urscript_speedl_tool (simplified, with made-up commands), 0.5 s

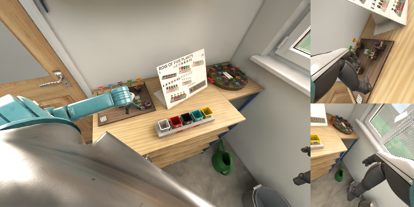R 429 363 61, 0 100 0, 77 0 64, 96, tips 15 -12 123, 21 106 124, 4 106 125. L -148 521 383, -20 98 -4, -4 -5 -100, 29, tips 16 -17 107, 16 -77 108, 6 -44 74. Base. Head 32 52. Camera 656, 0 78 62, 100 0 0

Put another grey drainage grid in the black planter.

right: speedl(in_tool([0.000, 0.000, 0.000, 0.00, 0.00, 0.00]), a=5)
right: rq_move(0)
right: set_thumb([0.000, 0.000, 0.000])
right: set_index([0.000, 0.000, 0.000])
right: set_middle([0.000, 0.000, 0.000])
left: speedl(in_tool([-0.230, 0.016, 0.049, -0.12, 0.14, -0.58]), a=5)
left: rq_move(179)
left: set_thumb([0.000, 0.000, 0.000])
left: set_index([0.000, 0.000, 0.000])
left: set_middle([0.000, 0.000, 0.000])
set_base([0.000, 0.000, 0.000])
set_head([0.00, 0.00])
